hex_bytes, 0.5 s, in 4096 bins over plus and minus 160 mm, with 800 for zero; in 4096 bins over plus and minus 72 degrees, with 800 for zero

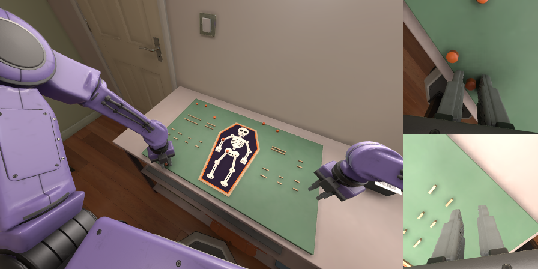R 391 511 173, -1 100 0, 38 0 -92, 22. L -158 586 322, 0 100 0, 94 0 33, 22. Base. Head 16 50. Camera 1410, 0 77 64, 100 0 0

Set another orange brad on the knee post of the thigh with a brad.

800800800800800800C4A7FB7F47FA7FD805800FFF800800800800800
